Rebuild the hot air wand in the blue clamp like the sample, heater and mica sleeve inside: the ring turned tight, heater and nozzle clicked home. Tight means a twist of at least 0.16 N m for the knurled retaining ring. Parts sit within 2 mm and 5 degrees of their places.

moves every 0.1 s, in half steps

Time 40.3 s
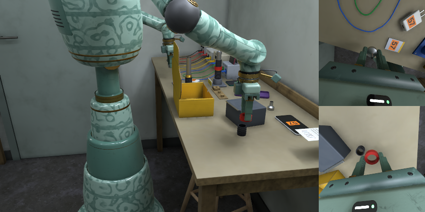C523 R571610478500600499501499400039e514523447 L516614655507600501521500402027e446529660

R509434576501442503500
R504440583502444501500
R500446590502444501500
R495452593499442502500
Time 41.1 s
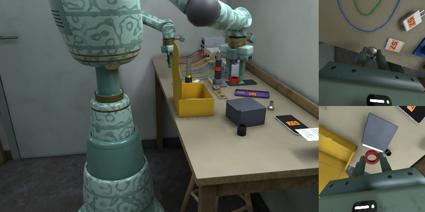C523 R569589518500600500579500438039e529520457 L516614655507600501521500402027e446529660

R480474599500442500500e546500553
R480476599500442500500e552488559
R478478598499444502500e548488564
R476480598501444503500e542492571
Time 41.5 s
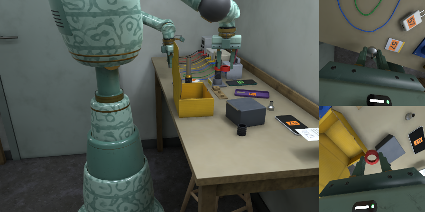C523 R564584540500600499598500479039e539519470 L516614655507600501521500402027e446529660

R472484598501444503500e539490574
R472486598500444500500e535488579
R470488598500444500500e531486584
R468490599502442501500e526484587
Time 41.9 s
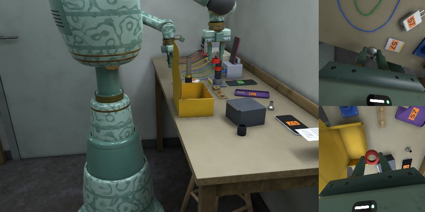C523 R557582562500600499597500523039e547517488 L516614655507600501521500402027e446529660

R466490596502442501500
R463492595500444500500
R456496595500444500500
R452498594500444500500
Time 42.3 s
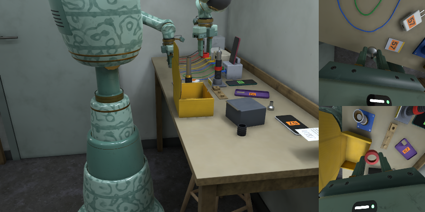C523 R548581583500600499578500563039e550514509 L516614655507600501521500402027e446529660

R448500588500442500500
R443504578500444500500
R447506558502456501500
R458506539502470501500
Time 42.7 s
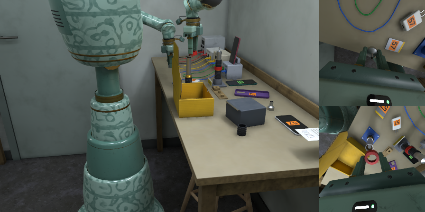C523 R538581598500600500552500586039e546513526 L516614655507600501521500402027e446529660

R477508518500484500500
R492510504e492512504
R498508499
R501504498
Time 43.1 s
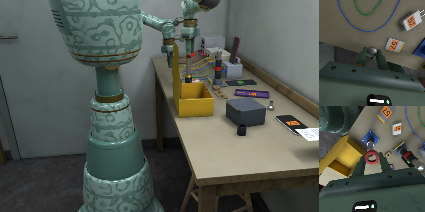C523 R535583600500600500545500589039e545515529 L516614655507600501521500402027e446529660

R501502498
hold
R498500499
hold
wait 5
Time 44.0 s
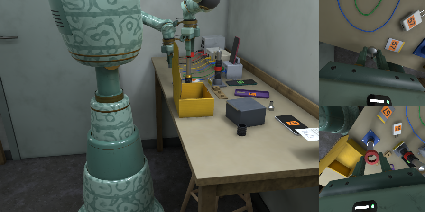C523 R535584600500600500545500589039e545515529 L516614655507600501521500402027e446529660

R492498498503500503500
R486498498504500506500
R490502497
R498506499
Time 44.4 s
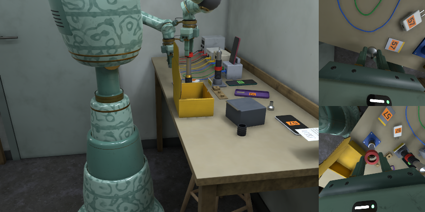C523 R533584599498600502545499589039e545516527 L516614655507600501521500402027e446529660

R500510500
R498514499
R499514497
R501512498
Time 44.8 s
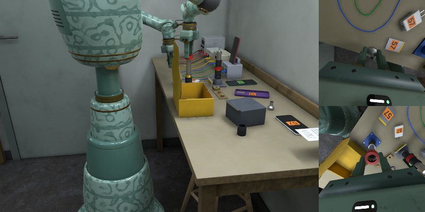C523 R533587599498600502545500589039e544518528 L516614655507600501521500402027e446529660

R500510500
R500510500
R500508500
R498506499
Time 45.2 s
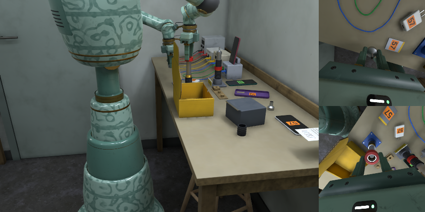C523 R533589600498600502546500589039e543519528 L516614655507600501521500402027e446529660

hold
hold
hold
R500520500500450500500
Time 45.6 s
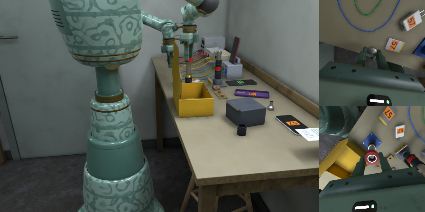C523 R533590599498600502546499589039e543519528 L516614655507600501521500402027e446529660

R501540498501400498500
R501546498503386499500e497500510
R501544498503384499500e494502511
R501536498501384498500e495498515
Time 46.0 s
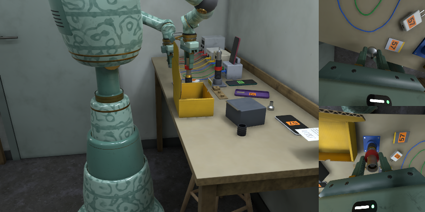C523 R533600599498600502455497590039e542518530 L516614655507600501521500402027e446529660

R501528498501392498500
R501518498501434498500
R500508500500478500500
R500504500
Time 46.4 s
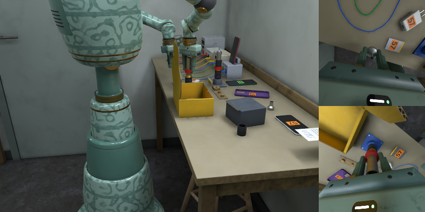C523 R533604599498600502424497565039e542518533 L516614655507600501521500402027e446529660

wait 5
R498498499
hold
hold
R500502500
R499506502
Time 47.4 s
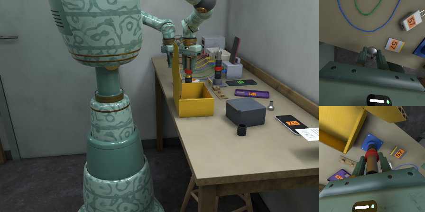C523 R533604599498600502424497565039e541518533 L516614655507600501521500402027e446529660

R497508503
R497508501
R500508500
R501508498
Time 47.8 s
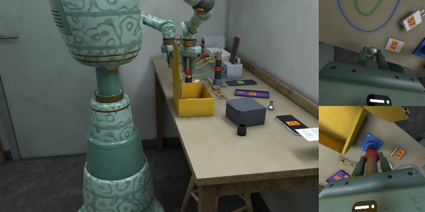C523 R533606600498600502424497565039e540519534 L516614655507600501521500402027e446529660

R499506497
R498504499
R500502500
hold
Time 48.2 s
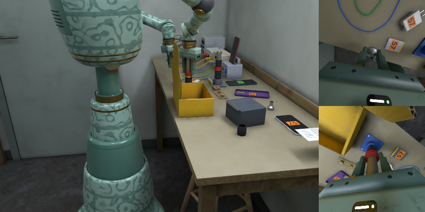C523 R533608600498600501424497565039e540520534 L516614655507600501521500402027e446529660

hold
R500500500500546500500
R498500499500594500500
R498502499499610502500
